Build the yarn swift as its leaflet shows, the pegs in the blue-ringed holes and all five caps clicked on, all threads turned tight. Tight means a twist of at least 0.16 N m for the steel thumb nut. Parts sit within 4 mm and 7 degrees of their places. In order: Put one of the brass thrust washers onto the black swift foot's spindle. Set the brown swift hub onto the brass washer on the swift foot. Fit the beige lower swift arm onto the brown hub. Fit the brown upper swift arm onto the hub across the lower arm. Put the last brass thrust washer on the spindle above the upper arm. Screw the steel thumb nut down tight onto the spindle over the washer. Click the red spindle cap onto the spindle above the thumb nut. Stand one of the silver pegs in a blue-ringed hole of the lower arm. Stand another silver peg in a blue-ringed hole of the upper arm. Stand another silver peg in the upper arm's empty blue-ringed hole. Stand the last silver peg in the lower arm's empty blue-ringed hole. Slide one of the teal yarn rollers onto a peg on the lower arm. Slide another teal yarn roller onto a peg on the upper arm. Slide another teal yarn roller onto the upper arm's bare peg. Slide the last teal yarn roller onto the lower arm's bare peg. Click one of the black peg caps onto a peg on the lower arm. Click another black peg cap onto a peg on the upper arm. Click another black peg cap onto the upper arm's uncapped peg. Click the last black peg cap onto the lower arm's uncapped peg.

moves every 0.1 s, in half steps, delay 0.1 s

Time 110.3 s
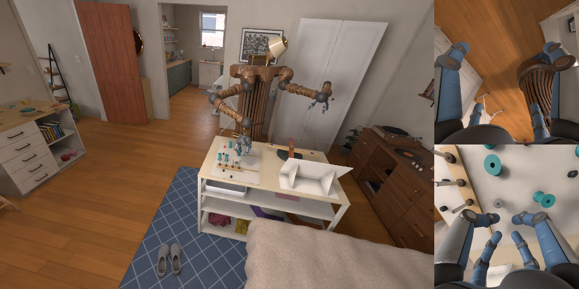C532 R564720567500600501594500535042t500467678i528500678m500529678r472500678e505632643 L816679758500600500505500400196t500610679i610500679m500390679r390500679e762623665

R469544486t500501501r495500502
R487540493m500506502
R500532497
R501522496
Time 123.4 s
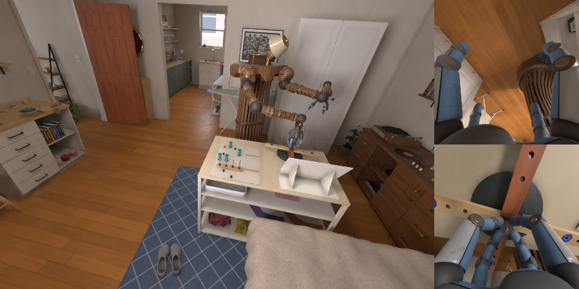C532 R694721608500600499441501581025t500477679i522499679m500522678r477500678e593635606 L816680758500600500505500400196t500610679i610500679m500390679r390500679e762622665

R500504497501590501500e487496499
R500504497500594500500
R500504497500594500500
R500504497501596499500e484506501
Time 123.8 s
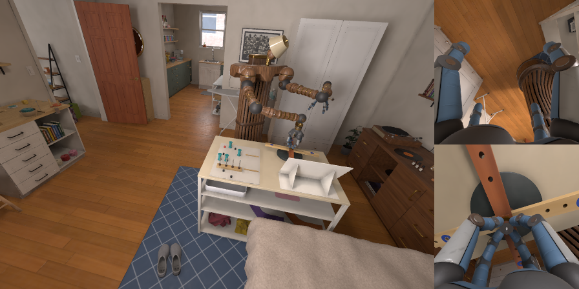C532 R694721608500600499505501600026t500477679i522499679m500522678r477500678e593638607 L816680758500600500505500400196t500610679i610500679m500390679r390500679e762622665

R500504497500596500500
R500504497500594500500e486502500
R501504496500594500500
R500504497501596499500e484508501
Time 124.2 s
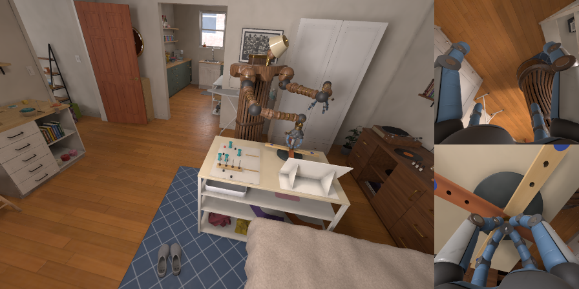C532 R694721608500600499570501572026t500477679i522499679m500523679r477500678e592642607 L816680758500600500505500400196t500610679i610500679m500390679r390500679e762622665

R500504497501596499500
R500504497500596500500t500511494
R500504497500596500500e486512503
R501504496500594500500
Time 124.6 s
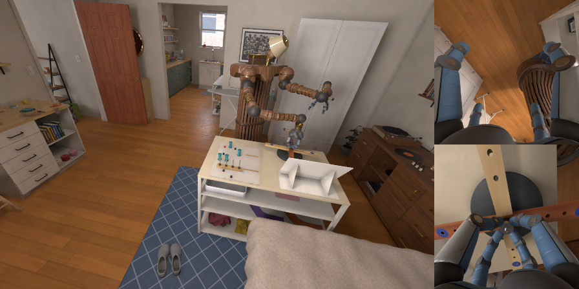C532 R693721608500600499600500506025t500478678i522500679m500523679r477500678e592647609 L816680758500600500505500400196t500610679i610500679m500390679r390500679e762622665

R501504496500594500500e487514504
R500504497501596499500
R500504497501596499500e486518506
R501504496500594500500
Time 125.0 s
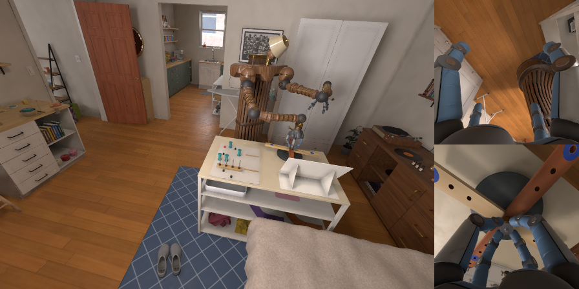C532 R693721608500600500579500438026t500478678i522500679m500523679r477500678e591652610 L816680758500600500505500400196t500610679i610500679m500390679r390500679e762622665

R501504496500594500500e489518506
R500504497500596500500
R500504497500598500500e490526510
R501504496500600500500
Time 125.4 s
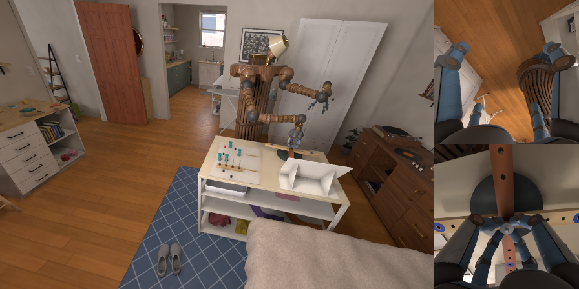C532 R694721608500600500518500402026t500478678i523500679m500523679r477500678e592659613 L816680758500600500505500400196t500610679i610500679m500390679r390500679e762622665

R500504497500600500500e490528513
R500504497500600500500
R500504497500600500500e491530514
R500504497500594500500i485501492r512498494
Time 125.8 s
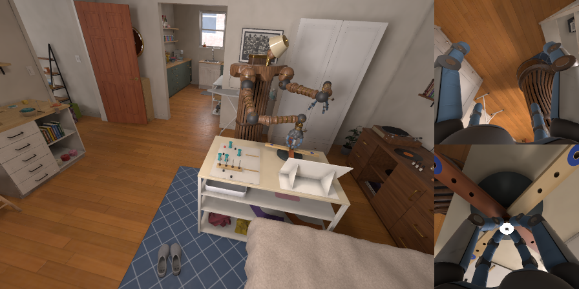C532 R694721608500600500445500417026t500478678i523499679m500523679r477500678e593666616 L816680758500600500505500400196t500610679i610500679m500390679r390500679e762622665

R500504497500578500500
R500504497500556500500e491518508
R500504497500528500500
hold
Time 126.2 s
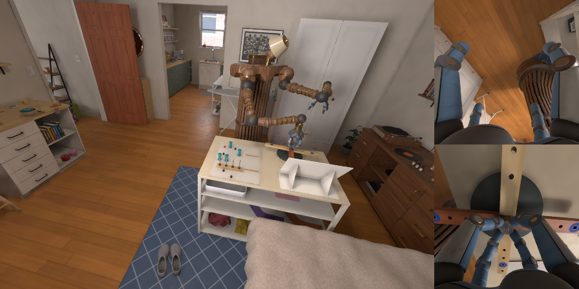C532 R694721608500600500411500455026t500478678i523500679m500523679r477499678e594670618 L816680758500600500505500400196t500610679i610500679m500390679r390500679e762622665

hold
R500504497500496500500t500508496i490500495m500490495r509500496
R500504497500494500500t500502499i497500499m500497499r503500499
R500504497500492500500t500499500i501500500m500501500r499500500
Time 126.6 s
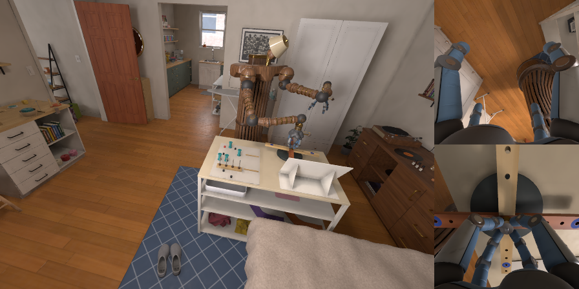C532 R694721608500600500411500455026t500477679i523500679m500523679r477499679e594670618 L816680758500600500505500400196t500610679i610500679m500390679r390500679e762622665

R500504497500488500500t500499500i501500500m500501500r499500500
R500506497500474500500t500498500i502500500m500502500r498500500
R501506496501454501500m500502500r497500500
R501504496501428501500t500497499i503500499m500504499r496500499e485470484
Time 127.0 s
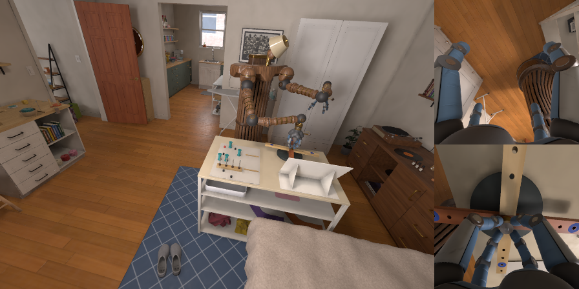C532 R693722608500600499419500441031t500475679i525500679m499525679r475499679e593669617 L816680758500600500505500400196t500610679i610500679m500390679r390500679e762622665

R500504497501410499500t500497499
R500502497501404499500t500498500m500502500r498501500e479462481
R500504497500402500500
R501502496500402500500i501500501e483460483
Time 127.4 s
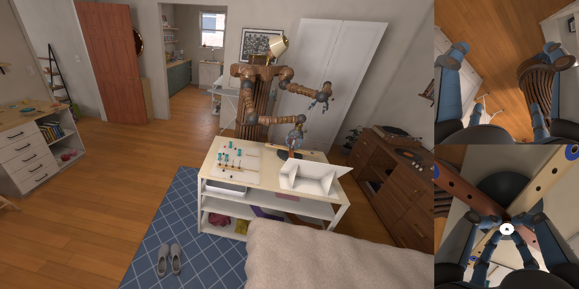C532 R694722608500600499474499404037t500472678i528500678m499528678r472499678e592661614 L816680758500600500505500400196t500610679i610500679m500390679r390500679e762622665

R500502497503402500500
R500504497501402501500m501500500e485462484
R501504496500404500500
R503502497503404500500e487464487
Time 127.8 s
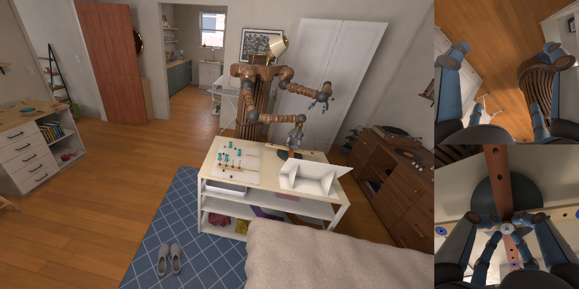C532 R693722608500600499546499411037t500472679i529500679m500528679r471500678e592654611 L816680758500600500505500400196t500610679i610500679m500390679r390500679e762622665

R500502497503402500500
R500504497500402500500e486462489
R500504497500402500500
R501502496500402500500e489462489
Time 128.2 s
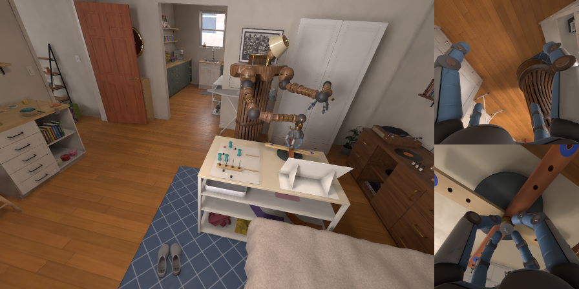C532 R693722608500600499594500466037t500472679i529500679m500528679r471500678e592648609 L816680758500600500505500400196t500610679i610500679m500390679r390500679e762622665

R501504496501404499500
R500504497501406501500e486468491
R500502497501408501500
R501502496500406500500e489464491
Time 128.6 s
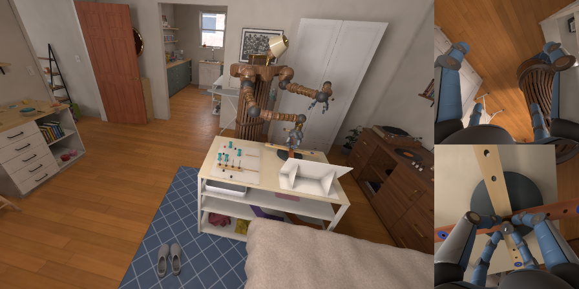C532 R693722608500600500593500538037t500472679i529500679m500528679r471500678e592643608 L816679758500600500505500400196t500610679i610500679m500390679r390500679e762622665

R501504496500406500500
R500504497500408500500e487468493
R500504497500408500500
R501502496501406499500e487466493
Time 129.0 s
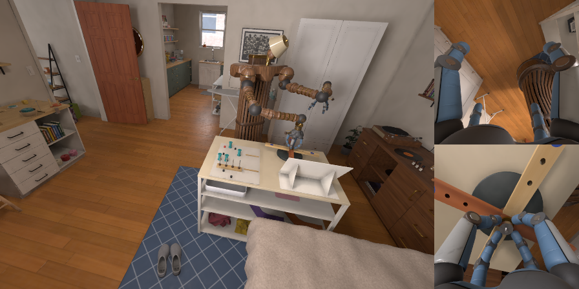C532 R693722608500600499545501589037t500472679i529500679m500528679r471500678e593639607 L816680758500600500505500400196t500610679i610500679m500390679r390500679e762622665

R500504497503406500500
R500502497500406500500
R501502496500406500500e489468494
R501502496500408500500
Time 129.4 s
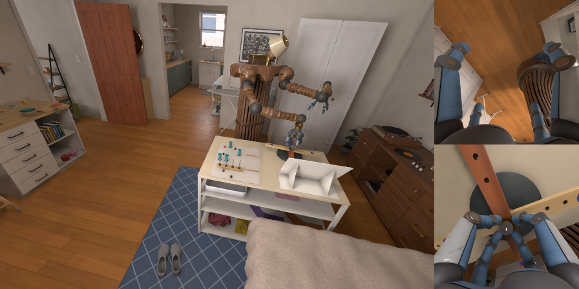C532 R693722608500600500475500597037t500472679i529500679m500528679r471500678e593635606 L816680758500600500505500400196t500610679i610500679m500390679r390500679e762622665

R500504497500408500500e489466494
R500504497500410500500
R501502496500424500500
R501504496501442499500
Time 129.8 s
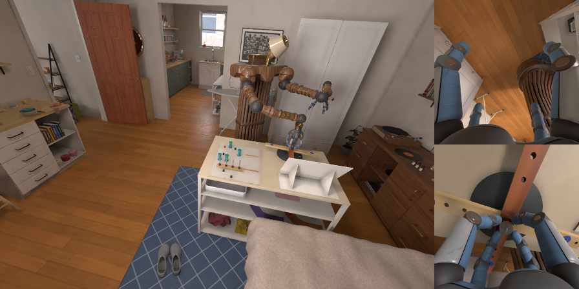C532 R693722608500600499420500559037t500472679i529500679m500528679r471500678e594633606 L816680758500600500505500400196t500610679i610500679m500390679r390500679e762622665

R500504497501468499500e486478497
hold
hold
hold
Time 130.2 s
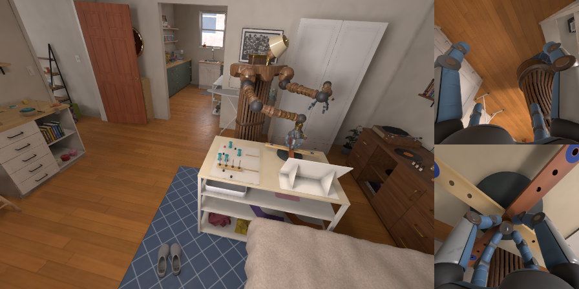C532 R693722608500600500409500542037t500472679i529500679m500528679r471500678e594632606 L816680758500600500505500400196t500610679i610500679m500390679r390500679e762622665

R501502496500504500500t500502500i496500499m500498500r502500500
Rt500505500i494500499m500496500r504500500
R501504496500506500500i495500500m500495500
R501504496500506500500t500505500i496500500m500495500r504500500
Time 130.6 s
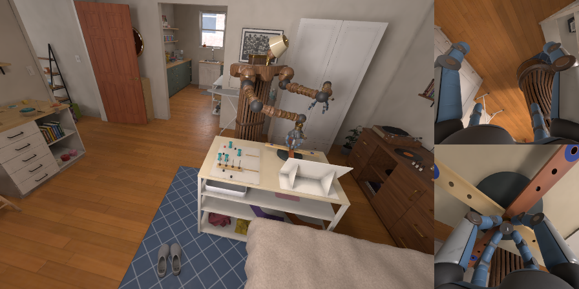C532 R694721608500600500410500544031t500475679i525500679m500526679r474500679e594632606 L816680758500600500505500400196t500610679i610500679m500390679r390500679e762622665

R501504496500508500500t500499500i501500500m500495500r504500500
R501504496500512500500t500499500i501500500m499500500r504500501
R500504497501528501500t500504498i495500497m499495497r503500498
R501504496500548500500t500509497i488500495m499490495r508500495e486486497
